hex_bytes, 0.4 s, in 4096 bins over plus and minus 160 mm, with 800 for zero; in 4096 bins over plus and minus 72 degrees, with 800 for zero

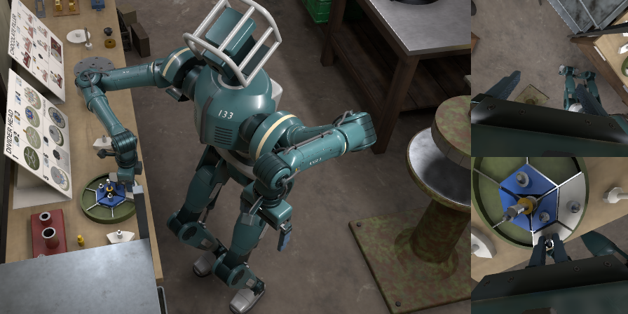R -291 1367 1128, 1 100 0, 4 0 100, 15. L 110 1011 714, 0 100 0, -70 0 72, 110. Base. Camera 1426, 3 73 68, 100 -4 0

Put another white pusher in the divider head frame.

7FF800808800800800B4D800800800800800800000800800800
